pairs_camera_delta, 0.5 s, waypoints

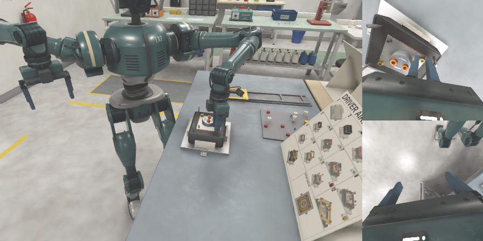R -428 -69 761, -1 83 56, 79 -34 51, 110. L 138 22 894, 0 84 55, 12 55 -83, 18. Base. Camera 604, 1 -83 -56

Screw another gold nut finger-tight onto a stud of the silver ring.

R: position x=+0 y=+0 z=+0 | L: position x=-1 y=-1 z=+0 rotation rx=+0.0 ry=-2.6 rz=-1.4 | base forward=+0 left=+0 turn_left=+0.0
